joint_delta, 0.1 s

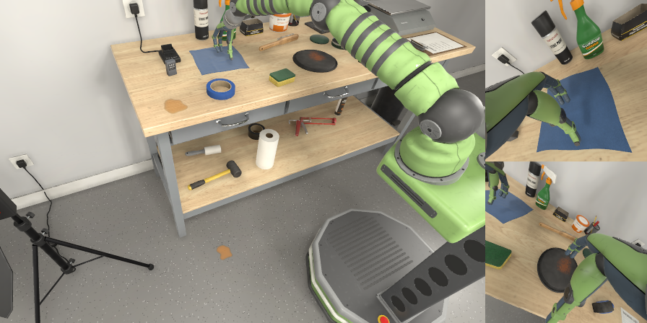R joints -63 50 -46 96 -4 21 32, 660 46 1078, 0 0 -100, 100 0 0, 118, tips 15 -28 141, 23 110 144, 6 110 144. L joints 4 66 -25 42 7 33 -5, 896 417 955, -1 0 -100, -98 -20 1, 69, tips 15 1 145, 23 -81 144, 6 -83 144. Torso joints 537. Camera -178 903 1545, 59 -34 -74, -44 -90 6

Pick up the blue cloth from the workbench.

L510532502463501501505505t500503499i500495500m500497500
